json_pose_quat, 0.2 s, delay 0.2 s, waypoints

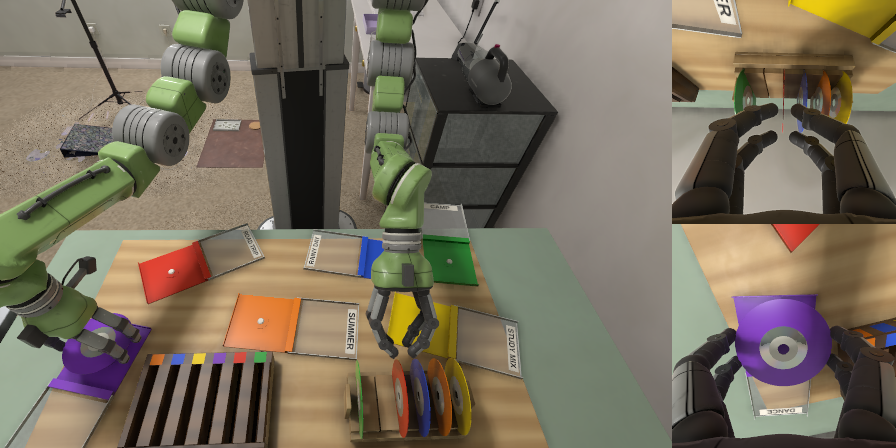R 583 -463 59, 0 5 -100, 38 92 5, 103, tips 19 -60 147, 18 59 147, -18 59 147, -18 -60 147. L 718 36 128, 70 -12 -71, 18 98 0, 13, tips 18 15 146, 18 -14 146, -18 -15 146, -18 14 146. Base. Camera 912 -131 662, -64 17 -75, 21 98 4
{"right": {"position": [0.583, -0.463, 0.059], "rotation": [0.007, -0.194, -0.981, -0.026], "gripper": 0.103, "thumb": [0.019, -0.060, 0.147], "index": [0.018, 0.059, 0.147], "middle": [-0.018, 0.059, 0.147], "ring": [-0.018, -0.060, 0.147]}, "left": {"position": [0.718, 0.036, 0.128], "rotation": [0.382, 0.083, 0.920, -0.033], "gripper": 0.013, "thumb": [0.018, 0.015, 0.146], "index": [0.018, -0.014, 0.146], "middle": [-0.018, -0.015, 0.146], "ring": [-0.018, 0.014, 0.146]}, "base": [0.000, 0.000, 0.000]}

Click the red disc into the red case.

{"right": {"position": [0.583, -0.470, 0.042], "rotation": [0.001, -0.198, -0.980, -0.002], "gripper": 0.089, "thumb": [0.018, -0.059, 0.147], "index": [0.018, 0.054, 0.148], "middle": [-0.018, 0.055, 0.148], "ring": [-0.018, -0.055, 0.148]}, "left": {"position": [0.717, 0.035, 0.128], "rotation": [0.384, 0.081, 0.919, -0.033], "middle": [-0.018, -0.015, 0.147]}, "base": [0.000, 0.000, -0.001]}
